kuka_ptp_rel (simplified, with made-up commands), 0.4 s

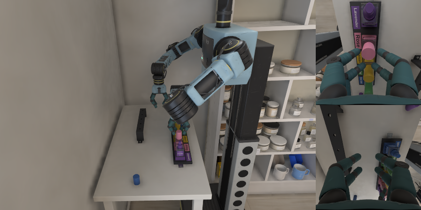R joints 47 51 -76 124 -123 88 72, 343 -150 163, 0 1 -100, -100 2 0, 30, tips 18 -23 131, 19 23 131, -19 23 131, -19 -23 131. L joints 61 30 -107 122 -128 80 96, 255 59 110, -2 2 -100, 100 -5 -2, 36, tips 19 27 131, 19 -25 131, -19 -14 128, -19 15 128. Torso joints 897. Base. Camera 373 977 741, -1 -89 -46, -100 4 -4

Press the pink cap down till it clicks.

R: GRIP(30.1)
L: PTP_REL {A1 1.24, A2 0.61, A3 1.20, A4 2.29, A5 1.64, A6 1.69, A7 0.50}
L: GRIP(34.3)
L: SET_thumb({thumb_x 0.0, thumb_y -3.3, thumb_z 0.4})
L: SET_index({index_x 0.0, index_y 2.5, index_z 0.0})
L: SET_middle({middle_x 0.0, middle_y -2.1, middle_z 1.3})
L: SET_ring({ring_x 0.0, ring_y 2.2, ring_z 1.2})
